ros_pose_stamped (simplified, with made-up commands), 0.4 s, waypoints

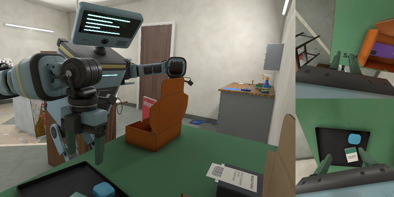R 578 -440 117, -1 1 -100, 99 16 -1, 84. L 490 198 122, 0 0 -100, 2 -100 0, 26. Base. Camera 962 -710 358, -57 80 -20, 81 59 4
right_pose: {position: {x: 0.5785, y: -0.4398, z: 0.1166}, orientation: {x: -0.650, y: -0.760, z: -0.001, w: 0.007}}
right_gripper: {position: 0.0837}
left_pose: {position: {x: 0.4899, y: 0.1978, z: 0.1223}, orientation: {x: 1.000, y: 0.009, z: 0.000, w: 0.001}}
left_gripper: {position: 0.0264}
base: {forward: 0.0000, left: 0.0000, turn_left: 0.000}

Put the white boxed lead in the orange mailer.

right_pose: {position: {x: 0.6095, y: -0.4988, z: 0.1138}, orientation: {x: -0.645, y: -0.764, z: 0.002, w: 0.001}}
left_pose: {position: {x: 0.4897, y: 0.1981, z: 0.1213}, orientation: {x: 1.000, y: 0.009, z: -0.001, w: 0.001}}
base: {forward: 0.0000, left: 0.0002, turn_left: 0.000}
